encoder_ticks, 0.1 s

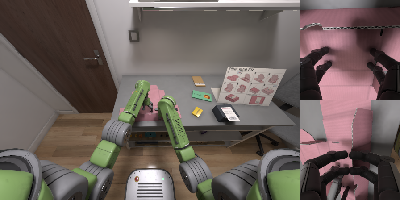R joints -18 -30 76 67 29 -109 -128, 519 -82 52, 40 1 -92, -92 0 -40, 1, tips 18 -11 128, 18 6 125, -18 5 125, -18 -8 125. L joints -17 11 70 15 39 -116 -33, 570 44 17, 1 0 -100, -1 100 0, 88, tips 18 51 147, 18 -54 147, -18 -51 146, -18 50 147. Torso joints 647. Base. Head 0 50. Camera 105 0 690, 64 0 -77, 0 -100 0
1841,1704,2915,2807,2375,804,588,1,18,-11,128,18,6,125,-18,5,125,-18,-8,125,1850,2173,2840,2213,2486,731,1670,88,18,51,147,18,-54,147,-18,-51,146,-18,50,147,647,0,0,2048,2047,2617

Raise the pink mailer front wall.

1846,1735,2892,2773,2372,813,579,15,18,-15,130,18,16,132,-18,21,135,-18,-15,130,1850,2173,2825,2212,2482,739,1660,86,18,51,147,18,-51,147,-18,-51,146,-18,50,148,646,0,0,2048,2047,2617
